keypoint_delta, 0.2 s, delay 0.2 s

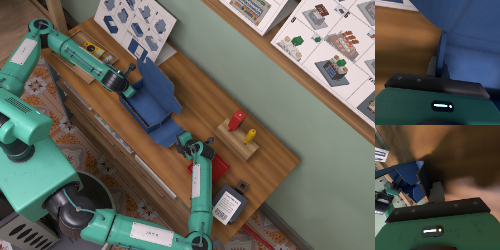R 134 1418 612, -46 71 53, 40 70 -59, 0. L -61 1427 858, 39 86 33, 65 0 -76, 9. Base. Camera 1446, 12 89 43, 99 -13 0

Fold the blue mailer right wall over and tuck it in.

R495481505482464527508519485 L499507499500497507506497500 B500500500
